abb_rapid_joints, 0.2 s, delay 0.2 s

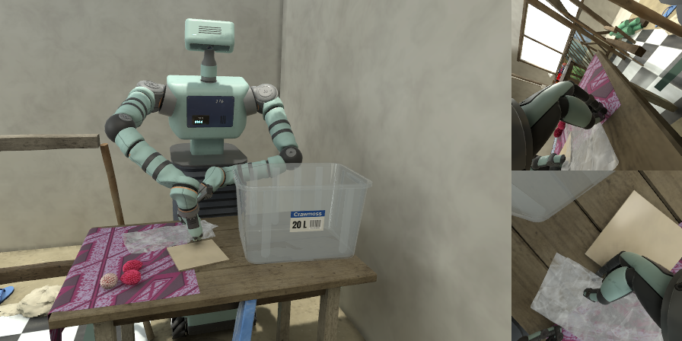R joints 84 37 -98 72 128 -73 61, 460 -98 629, -82 5 -57, 57 15 -81, 9, tips 13 24 104, 13 55 105, 5 37 63. L joints 60 22 -90 104 16 -47 46, 334 -126 616, 28 -17 -95, -8 98 -20, 0, tips 11 -37 102, 19 -42 105, 3 -41 105. Torso joints 142. Camera 1529 -192 1109, -93 26 -24, 26 97 2
T_ROB_R: MoveAbsJ [84.5,36.6,-98.3,71.8,127.8,-72.6,61.0], vmax, fine, tool0;
T_ROB_R: g_MoveTo 9.2;
T_ROB_R: Set_thumb [12.9,24.0,104.3];
T_ROB_R: Set_index [12.8,54.8,105.4];
T_ROB_R: Set_middle [5.0,36.6,62.7];
T_ROB_L: MoveAbsJ [60.0,21.7,-90.2,103.7,16.1,-47.3,45.8], vmax, fine, tool0;
T_ROB_L: g_MoveTo 0.0;
T_ROB_L: Set_thumb [11.0,-37.1,102.2];
T_ROB_L: Set_index [18.9,-41.9,105.5];
T_ROB_L: Set_middle [2.8,-41.2,105.4];
Set_torso [142.5];

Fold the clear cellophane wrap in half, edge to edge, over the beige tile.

T_ROB_R: MoveAbsJ [84.4,37.2,-98.5,73.1,127.3,-72.1,61.6], vmax, fine, tool0;
T_ROB_R: g_MoveTo 9.1;
T_ROB_R: Set_thumb [13.3,23.5,104.7];
T_ROB_R: Set_index [12.7,55.2,105.6];
T_ROB_R: Set_middle [4.9,35.9,62.2];
T_ROB_L: MoveAbsJ [60.3,21.9,-90.2,103.4,16.3,-46.8,45.6], vmax, fine, tool0;
T_ROB_L: Set_thumb [13.0,-45.0,100.4];
T_ROB_L: Set_index [17.8,-35.7,102.4];
T_ROB_L: Set_middle [3.8,-38.2,103.4];
